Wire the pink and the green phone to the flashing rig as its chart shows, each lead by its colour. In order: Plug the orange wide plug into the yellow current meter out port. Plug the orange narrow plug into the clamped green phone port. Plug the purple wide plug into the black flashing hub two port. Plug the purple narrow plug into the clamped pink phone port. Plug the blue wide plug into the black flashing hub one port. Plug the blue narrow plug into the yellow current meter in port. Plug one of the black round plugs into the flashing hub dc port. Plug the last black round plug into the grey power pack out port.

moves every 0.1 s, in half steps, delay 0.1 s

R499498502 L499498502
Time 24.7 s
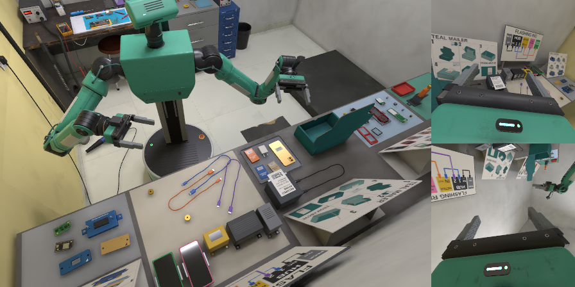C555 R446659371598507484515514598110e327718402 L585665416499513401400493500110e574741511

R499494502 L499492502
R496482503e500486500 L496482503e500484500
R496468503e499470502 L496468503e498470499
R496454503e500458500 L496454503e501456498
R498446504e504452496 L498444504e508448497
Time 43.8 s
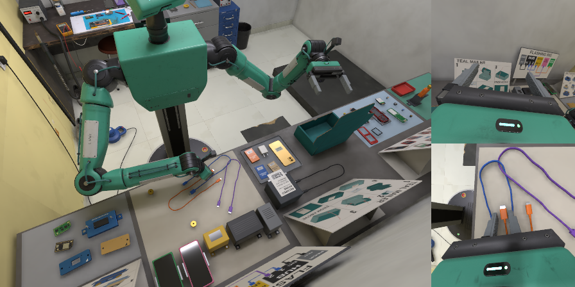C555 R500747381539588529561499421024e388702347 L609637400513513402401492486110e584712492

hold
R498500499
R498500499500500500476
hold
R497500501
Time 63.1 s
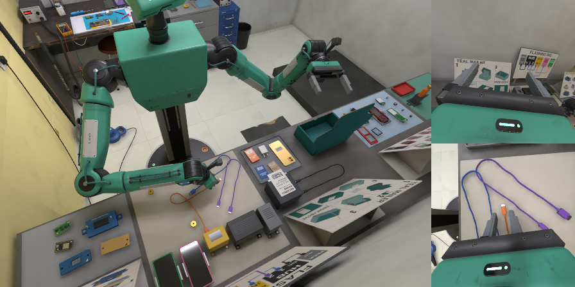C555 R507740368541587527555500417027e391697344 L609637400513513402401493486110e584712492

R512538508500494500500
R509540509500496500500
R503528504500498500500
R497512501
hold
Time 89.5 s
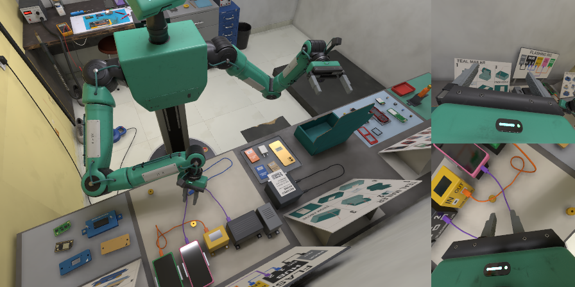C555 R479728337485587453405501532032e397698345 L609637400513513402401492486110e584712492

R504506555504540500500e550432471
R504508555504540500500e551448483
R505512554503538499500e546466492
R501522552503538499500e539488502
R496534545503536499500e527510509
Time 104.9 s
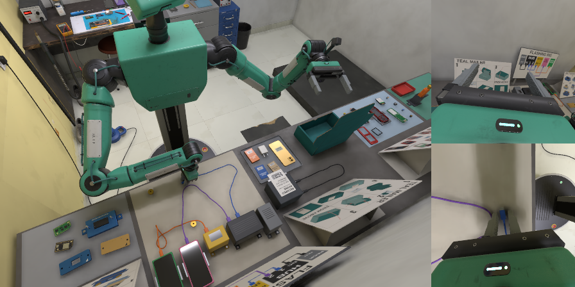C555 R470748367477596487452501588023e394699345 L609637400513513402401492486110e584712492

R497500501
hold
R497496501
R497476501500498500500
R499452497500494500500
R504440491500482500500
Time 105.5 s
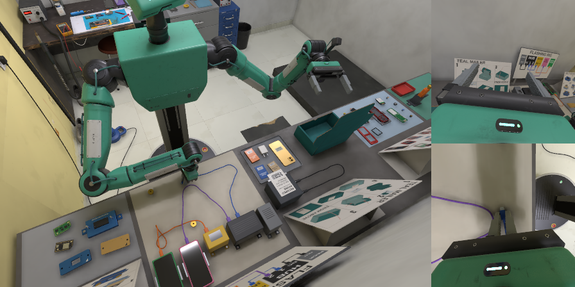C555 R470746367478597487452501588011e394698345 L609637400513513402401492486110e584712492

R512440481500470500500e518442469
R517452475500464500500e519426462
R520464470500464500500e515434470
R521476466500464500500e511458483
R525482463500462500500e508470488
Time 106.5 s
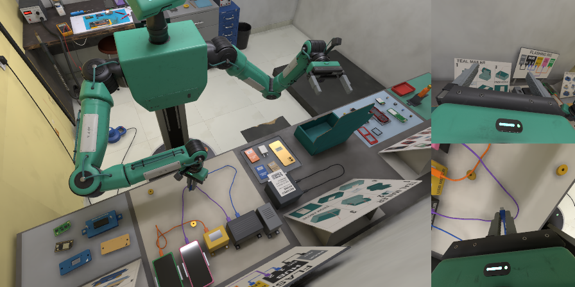C555 R481731352489597477410500544011e399677335 L609637400513513402401492486110e584712492

R528500462500462500500
R528500462500462500500
R528498462499462497500
R528500462499462497500e503480495
R527502464500462500500e505494498
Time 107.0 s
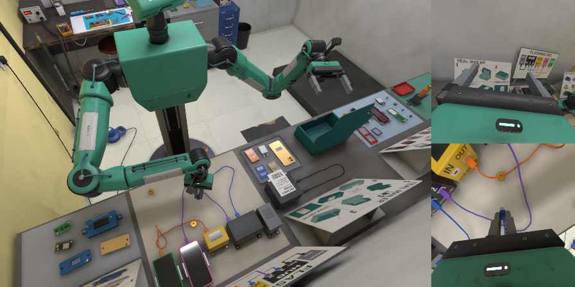C555 R489731341498596474400500510011e400673334 L609637400513513402401492486110e584712492

R527502464500462500500e506502501
R527504464501464498500
R525506463499462497500
R525512463498462499500
R523520458500466500500
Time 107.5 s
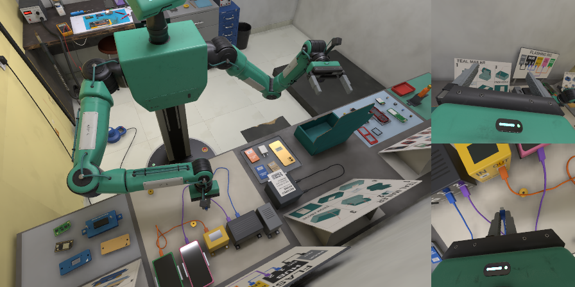C555 R497732331507597475403500475011e401671333 L609637400513513402401492486110e584712492

R524526456500474500500
R520520459498484499500
R515508465
R510500476e513494500
R504498488
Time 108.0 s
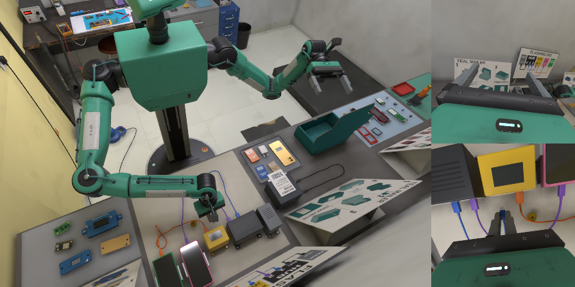C555 R503738320511596476410500456011e405672334 L609637400513513402401492486110e584712492

R500498496
hold
hold
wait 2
R500498500499502497500
R502498496499506497500
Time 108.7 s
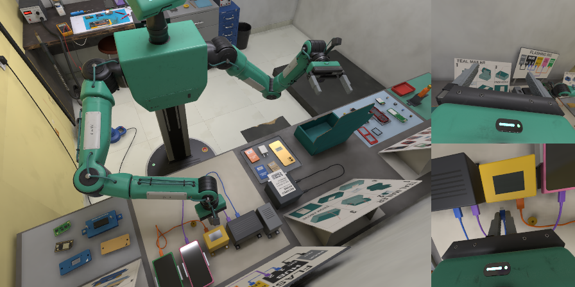C555 R504738318511596476410500456011e406671334 L609637400513513402401492486110e584712492

R504498493
R504498491
R503498490498500499500
R502498492
R501498494
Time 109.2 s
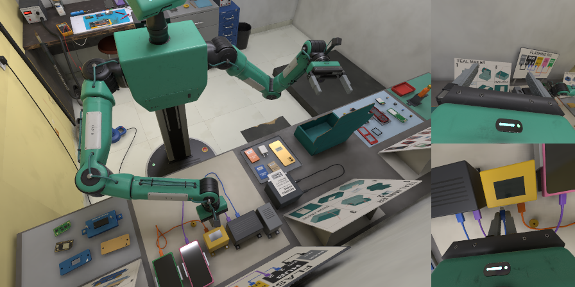C555 R506738316512596475409500458011e407672334 L609637400513513402401492486110e584712492

R500498496
R501498494
R502498492
R503498490
R504498488
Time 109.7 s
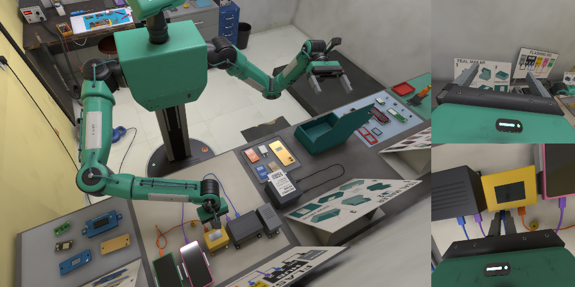C555 R506738315512596475409500458011e408672334 L609637400513513402401493486110e584712492

R504498484
R504498482
hold
hold
R501498494
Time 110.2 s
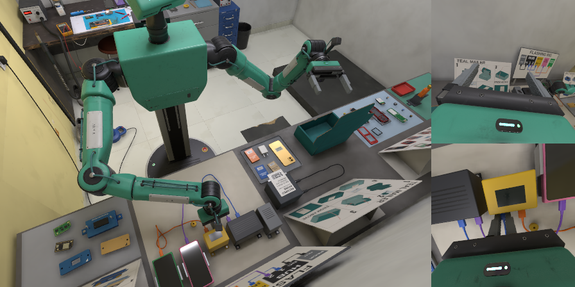C555 R507738313511596476409500458011e409672334 L609637400513513402401493486110e584712492

R499498497
R498498499
R496498503
hold
hold
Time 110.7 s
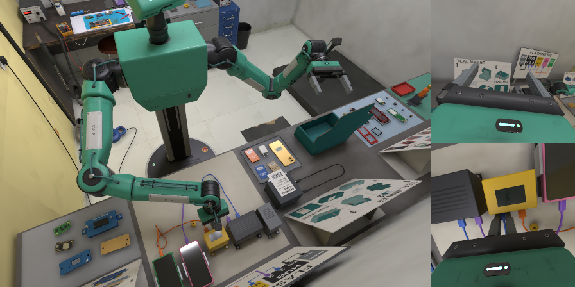C555 R507738313512596475409500458011e408672334 L609637400513513402401492486110e584712492

hold
hold
hold
R496496503
hold
hold
R496496504
R495496506
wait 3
R495496506502500501512
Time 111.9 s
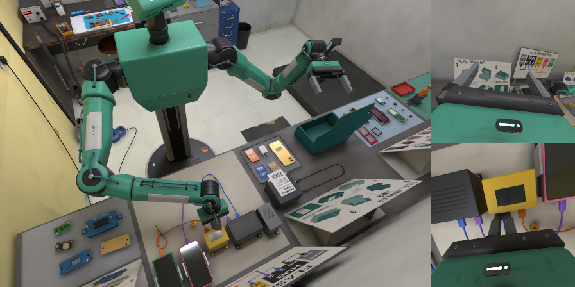C555 R507738314513596474409501458011e407672334 L609637400513513402401492486110e584712492

R495494506
R492474507
R486456511
R463442511500502500500e465468489
R437440509498502499500e444464488
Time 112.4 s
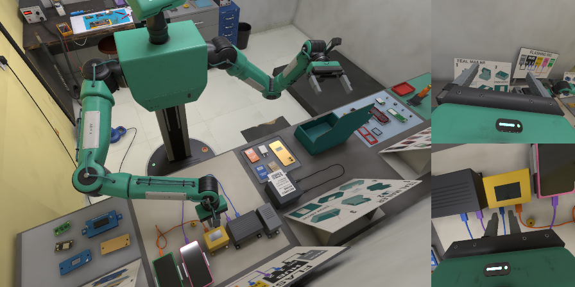C555 R504732316512596475409501458023e406670334 L609637400513513402401492486110e584712492

R414448502496504498500e419470491
R401464498495508497500
R396474493494510499500
R394478492494510499500
R395480490495508497500e401486516
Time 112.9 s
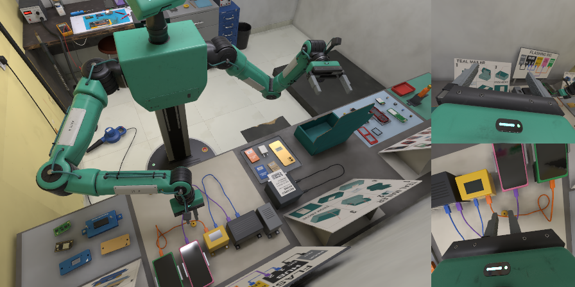C555 R481721315512595470407500464023e384663332 L609637400513513402401493486110e584712492

R394482490495508497500e403484521
R394480490494510499500e404486526
R393480491494510499500e408488532
R394482490494510499500e405484538
R394482490494510499500e407482543
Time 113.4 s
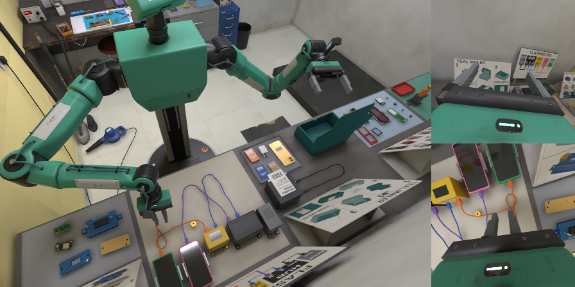C555 R453716312511592463404501472023e357659338 L609637400513513402401492486110e584712492

R395480490492510498500e411486549
R395480490492510498500e413486555
R394480492494508499500e417482559
R395480490494508499500e419482565
R395480490494510499500e421482570
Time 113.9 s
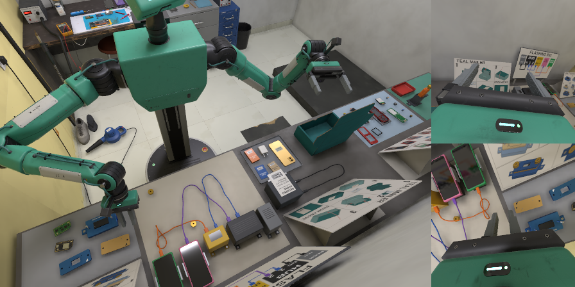C555 R425711308509589456402500480023e332655352 L609637400513513402401493486110e584712492

R395482490494510499500
R400482490494508499500
R408482492496506500500
R420484494497504501500
R436488495
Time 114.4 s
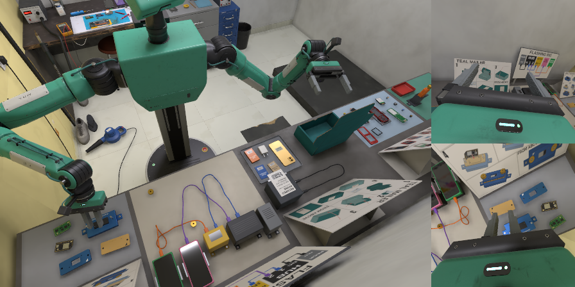C555 R399706305507587451401500487023e313650371 L609637400513513402401493486110e584712492

R463494497
R487496500
hold
hold
hold
